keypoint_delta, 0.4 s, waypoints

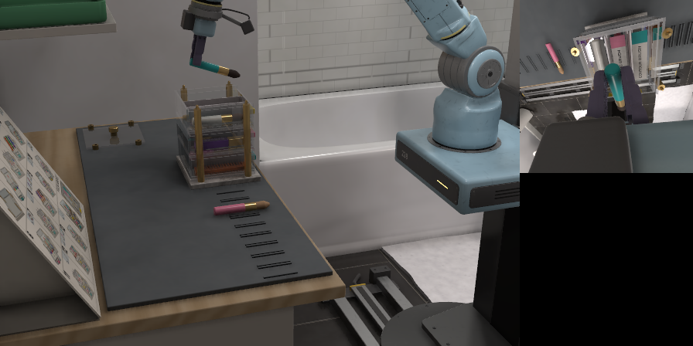R -136 392 1530, -22 97 -6, -28 0 96, 16. Base. Camera 665, 0 39 92, 100 1 0

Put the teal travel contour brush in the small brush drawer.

R494535549487498502490498493 B500500500
